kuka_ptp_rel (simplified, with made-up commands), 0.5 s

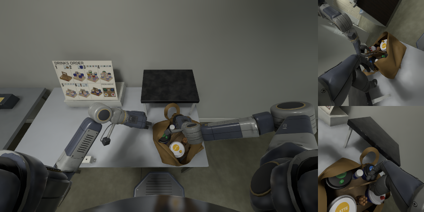R joints 42 67 -134 108 7 -63 103, 397 -118 207, 0 1 -100, 100 5 0, 8, tips 4 36 122, 24 53 123, 6 64 127, -10 42 57, -22 41 52. L joints 79 28 -96 115 57 -77 -77, 378 93 303, 39 -5 -92, 16 99 2, 30, tips 15 -25 124, 23 -70 125, 6 -71 125, -10 -40 65, -21 -39 59. Torso joints 833. Base. Head 0 56. Camera 103 0 882, 56 0 -83, 0 -100 0

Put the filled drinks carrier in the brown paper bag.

R: PTP_REL {A1 2.68, A2 8.33, A3 1.88, A4 5.60, A5 5.46, A6 5.85, A7 -4.27}
R: GRIP(35.8)
R: SET_thumb({thumb_x 5.3, thumb_y -4.4, thumb_z 1.0})
R: SET_index({index_x -0.9, index_y 7.9, index_z 1.2})
R: SET_middle({middle_x 0.0, middle_y 3.4, middle_z -0.8})
R: SET_ring({ring_x 0.2, ring_y -0.6, ring_z 5.2})
R: SET_little({little_x -0.6, little_y -0.3, little_z 3.8})
L: PTP_REL {A1 -29.46, A2 4.95, A3 11.79, A4 -9.58, A5 6.38, A6 -2.07, A7 0.24}
L: GRIP(35.6)
